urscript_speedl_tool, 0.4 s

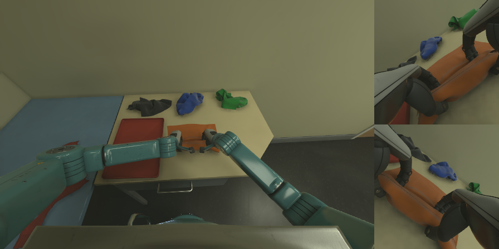R 93 614 358, -15 99 2, -8 -3 100, 37, tips 15 21 124, 21 72 125, 4 73 125. L -35 613 351, 15 99 4, 7 3 -100, 36, tips 16 -22 124, 21 -72 125, 4 -74 125. Base. Head 0 52. Camera 1429, 0 78 62, 100 0 0

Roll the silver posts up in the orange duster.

speedl(in_tool([0.000, 0.000, 0.000, 0.00, 0.00, 0.00]), a=5) # right
rq_move(213) # right
set_thumb([0.000, 0.011, -0.002]) # right
set_index([-0.002, -0.011, -0.001]) # right
set_middle([0.000, -0.006, 0.000]) # right
speedl(in_tool([0.000, 0.000, 0.000, 0.00, 0.00, 0.00]), a=5) # left
rq_move(216) # left
set_thumb([0.000, -0.017, -0.002]) # left
set_index([-0.001, 0.014, -0.002]) # left
set_middle([0.000, 0.011, 0.000]) # left
set_base([0.000, 0.000, 0.000])
set_head([0.00, 0.00])
